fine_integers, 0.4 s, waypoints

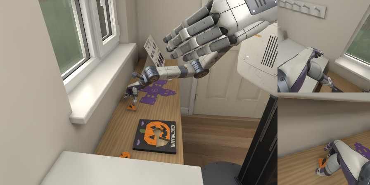R 579 -365 787, 37 28 -89, 49 -87 -8, 48, tips 15 4 124, 15 90 125, 6 44 74, -10 40 66, -21 39 60. L 473 170 1268, 38 -66 -65, -89 -44 -8, 96, tips 15 12 123, 21 -106 124, 4 -106 125, -13 -107 122, -28 -104 102. Base. Camera 627 504 1355, -11 -85 -51, -99 15 -5
57917,-36460,78730,-27929,-6979,-6462,4847,1502,350,12434,1478,9028,12516,628,4368,7442,-964,4001,6628,-2132,3913,5956,47252,17047,126836,21389,-13822,10508,9600,1502,1198,12309,2112,-10564,12424,398,-10617,12530,-1257,-10691,12154,-2816,-10436,10223,0,0,0

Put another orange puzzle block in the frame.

57358,-36535,78845,-23245,-15154,-3899,4853,1505,337,12429,1482,9053,12514,622,4401,7372,-1046,3984,6580,-2104,3981,5938,47269,17053,126823,21400,-13818,10502,9600,1501,1195,12310,2112,-10562,12425,398,-10616,12531,-1257,-10692,12153,-2816,-10435,10223,-23,8,-2
